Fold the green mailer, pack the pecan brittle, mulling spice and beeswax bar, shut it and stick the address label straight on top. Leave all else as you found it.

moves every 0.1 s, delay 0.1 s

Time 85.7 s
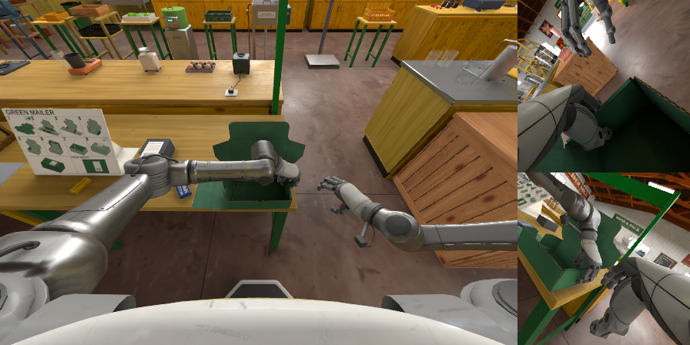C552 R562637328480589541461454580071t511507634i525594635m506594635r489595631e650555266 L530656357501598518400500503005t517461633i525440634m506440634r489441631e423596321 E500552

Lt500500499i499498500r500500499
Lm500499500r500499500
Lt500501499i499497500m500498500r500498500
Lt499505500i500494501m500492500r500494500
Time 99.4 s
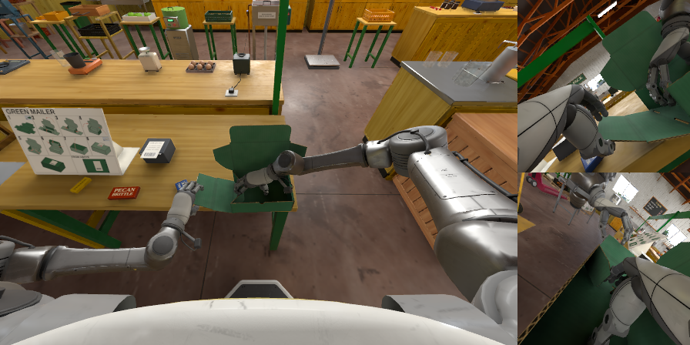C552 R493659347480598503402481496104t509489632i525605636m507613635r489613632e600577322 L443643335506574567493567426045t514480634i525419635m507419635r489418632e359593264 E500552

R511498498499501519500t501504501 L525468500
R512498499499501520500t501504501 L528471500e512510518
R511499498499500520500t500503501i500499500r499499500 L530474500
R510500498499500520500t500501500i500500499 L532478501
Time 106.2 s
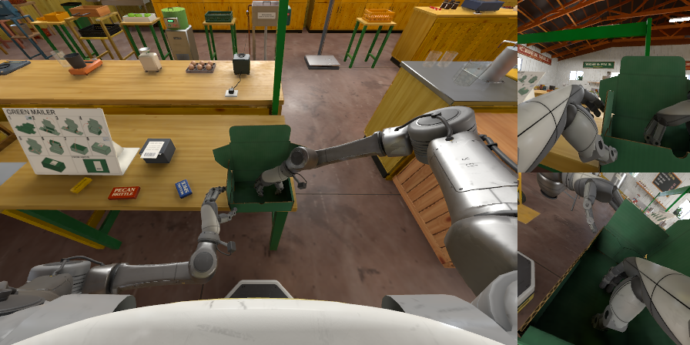C552 R511661349500600500400500504051t513517635i525584636m506585635r488585631e602563325 L472642330542551575552555434069t512492634i525407635m507406635r489406632e380622261 E500552

hold
Rt500503500
L501500501i500498500
Rm501502501 L504501502500500499500e503501505
L508502503500500498500e507503506
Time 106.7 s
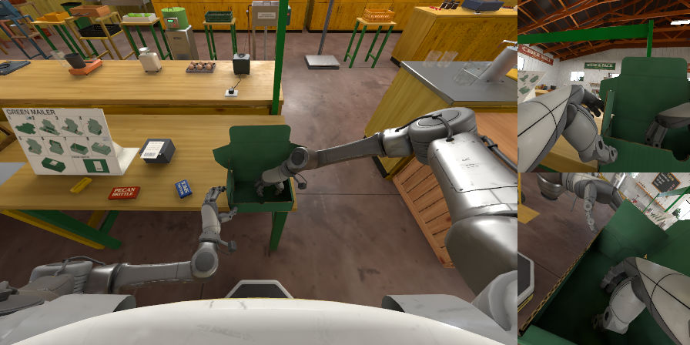C552 R511661349500600500400500504052t513517634i525584635m506585635r488585631e602563325 L472643331542550576552555435069t512492634i525406635m507406635r489406632e381622261 E500552

L510502503i500499500e509505505
L510502502499500502500e509506504
Ri500504500 L509503502499500506500i499500500e510506506
L510503502499500510500i500501500e510505507
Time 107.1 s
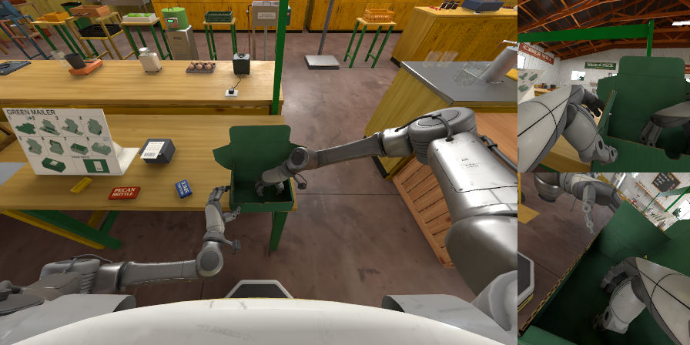C552 R511661349500600500400500504052t513517634i525584635m506585635r488585631e602563325 L476643332542550576552555435070t512492634i525404635m507406635r489406632e385625263 E500552

L510505502499500512500i500502500e510504507
L509506501499501512500e509504506
Rt501504501i499504501 L506507501499501512500t500501500i501503500e506503506
L503507501499500511500e504501505
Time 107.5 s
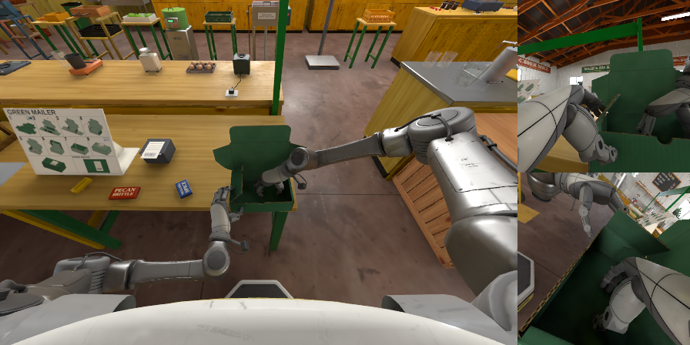C552 R511661350500600500400500504052t513517634i525584635m506585635r488585631e602563325 L479645332534555576545562435070t512491634i524404635m507406635r489406632e388627265 E500552

L501505501499500507500i501504500e502500504
Le500500502
Rt501503500i500504501 Li500505501
L500502501
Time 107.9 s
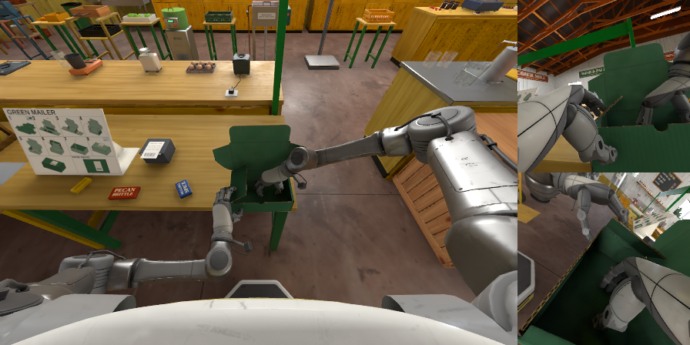C552 R511661349500600500400500503051t513517635i525585635m507585635r488585631e602562325 L479647332528558576538566435071t512492634i525404635m507405635r489406632e389627266 E500552

Rt501503499 L500502501499501502500t500495500i500507501m499502500r500501500
Rm500501501 L498502501498501508500t500493500r500505500
L496502502496501515500t500493500i499505500m500502500r500506500
L496502502495501518500t500494500
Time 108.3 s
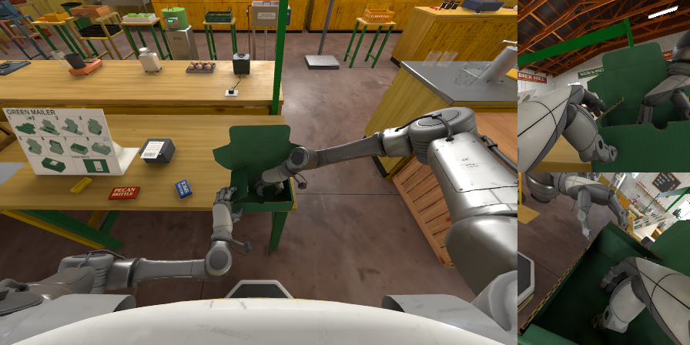C552 R511661349499600500400499503051t513517634i525585636m507585635r488585631e602563325 L478647332525561575533567434067t512490634i525406636m506407635r489409632e389626267 E500552

Ri500504500 L496503502495501519500t500495500e500496510
Rm500500501 L496505502495501519500t499495500e502496512
Rt500502500 L496506503495501518500t499496500i500505500
L497507502496501515500t499497500
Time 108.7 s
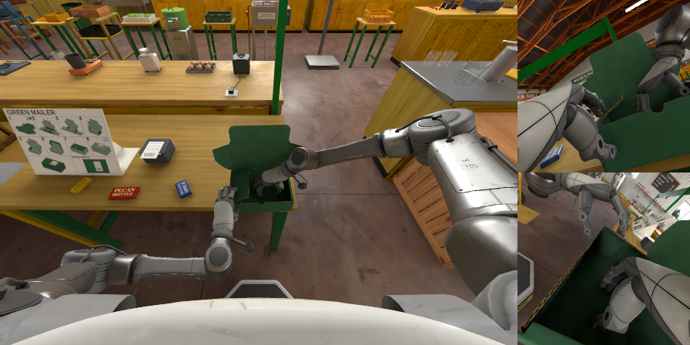C552 R511661350499600500400499503052t513517634i525585636m507586635r488585631e602563325 L477648332509570571515569429064t512487634i525407635m507408635r489412632e389625271 E500552

R501509498 L497508502497500511500t499498500
R501502498m500499501 L497507502498500507500t498499500i499504500m500501500
R501493499500500499500 Lt498500500m500502500
R499477501503499499500t500500501i500500499 Lt498501500m500503500
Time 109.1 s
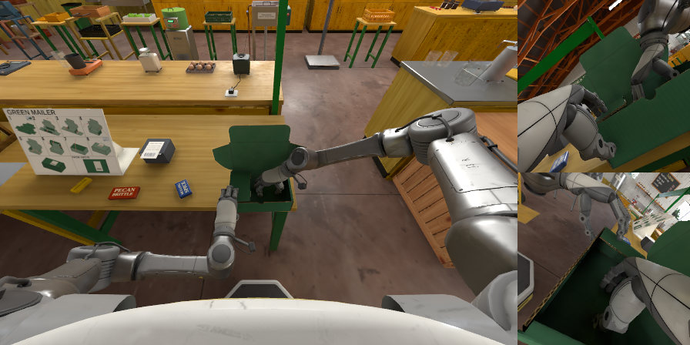C552 R511661349499600500400499503052t513518634i525587636m506586636r488585631e602563325 L476649332501573569506568427061t513484634i525408635m507406635r489412632e391626271 E500552

R496461503507498499500t500498500i500497499m500499499 L498503500t498498500i499507500m500508500
R494454503508498499500i500497500 Lt498498500r500504500
R492456503508498500500 Lt498498500i500507500
R484464503506498500500 Lt498498500
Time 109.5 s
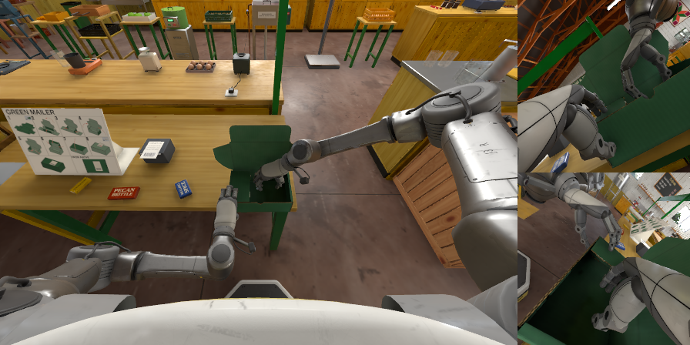C552 R510645350500600510400500501051t513517634i525585635m507584635r488585631e601544326 L476649332500573568505568427060t513484634i525409635m507406635r489413632e391626271 E500552

R475473503505499500500 Lt498498500r500501500
R465481503504499500500e465479513 Lt497498499
R458488501503500500500e457484514 Lt497498500m500506500
R455495500 Lt497498500
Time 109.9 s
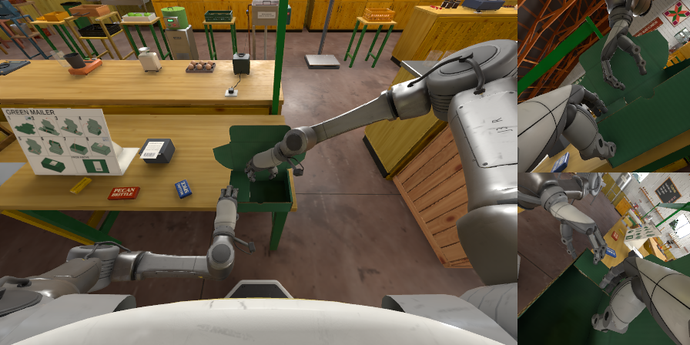C552 R499636352500599517400500499051t513517634i525585635m507584635r488585631e588534331 L476650332500573568505568427060t513484634i526410635m507406635r489414632e391626271 E500552

R455501499 Lt497498500m500505500
R455503498 Lt497498500
R458505497 Lt497498499
R473503498 Lt496499500i499505500
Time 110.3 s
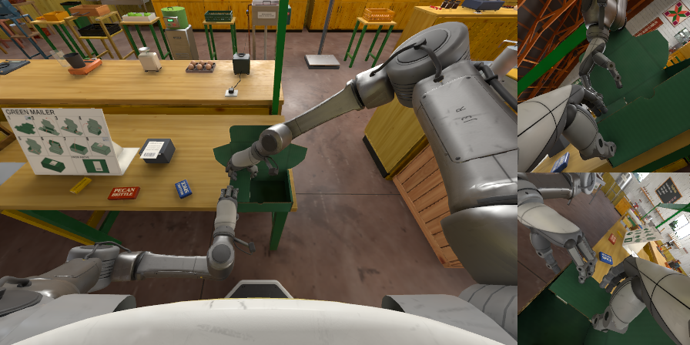C552 R480636352500599517400500500051t513517634i525585635m507584635r488585631e568532335 L476649332500573568505568427060t513484634i526410635m507406636r488414632e391626271 E500552

R490500498 Lt496499500i499504500
R500499499 Lt497499500
Lt497500500
Lt497500500
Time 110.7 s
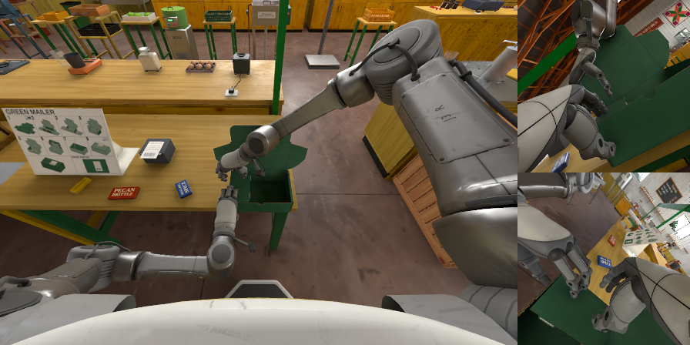C552 R475636352500598517400500500051t513517634i525585635m507584635r488585631e565531335 L476649332500573568505568427060t513484634i525410636m507406636r488413632e391626271 E500552

R500501499 Lt497500500
R499505501500502500500 Lt497499499
R498509502500503500500 Lt496498499i500505500m500507499
R498512501500503500500 Lt496498499
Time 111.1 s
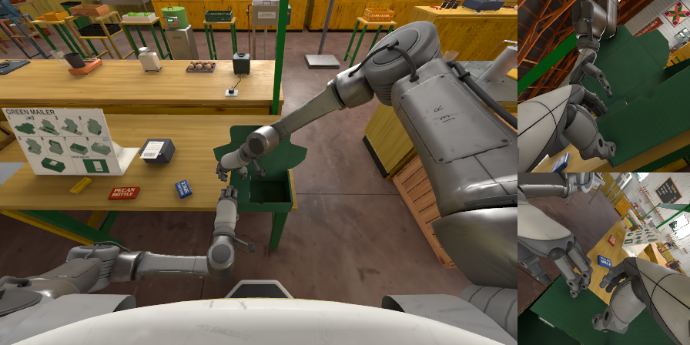C552 R475637352500599517400500501051t513517634i525585635m507584635r488585631e565532335 L476649332500573568505568427060t513484634i525410636m507406636r488414632e391626271 E500552

R498513499 Lt496498500m500505500
R500513499 Lt496498500
R500511499 Lt496499500i500504500r501501500
R500507499 Lt497499500i500503500
